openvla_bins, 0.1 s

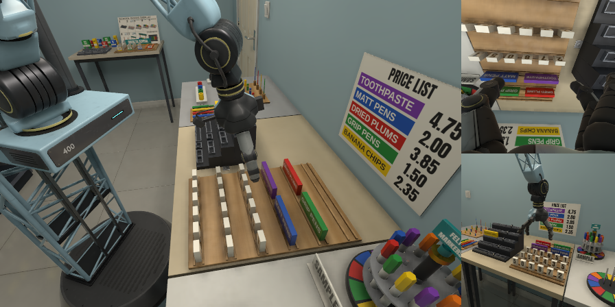R 44 1 598, 23 74 63, -16 -61 78, 133, tips 0 -79 176, 30 124 157, 0 77 178, -30 125 157. Base. Camera 525, -3 -79 -61

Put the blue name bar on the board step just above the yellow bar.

139 141 119 128 128 128 224 128 128 128 128 128 128 128 128 128 128 128 128 128 128 128
